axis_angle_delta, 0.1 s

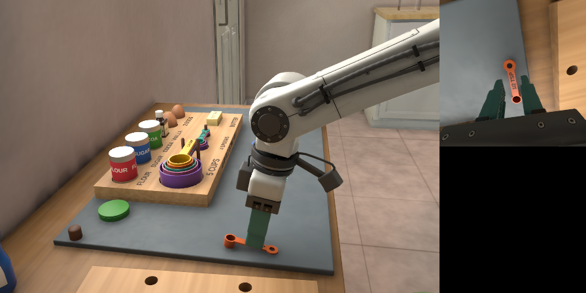R 564 293 45, 18 2 -98, 3 100 3, 29. Base. Camera 502 810 436, 20 -89 -41, -98 -20 -4

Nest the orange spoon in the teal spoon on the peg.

position: 0.2 0.0 -1.3; rotation: 0.99 0.08 0.14 1.4
base: 0.0 0.0 0.0
